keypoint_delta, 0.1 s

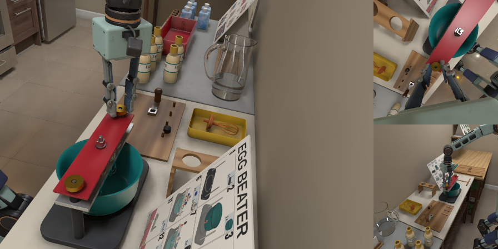R -88 377 557, 0 100 -1, -78 0 -62, 29. Base. Camera 1380, 9 59 80, 99 -15 0

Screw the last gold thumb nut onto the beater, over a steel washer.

R500500500484500475519500528
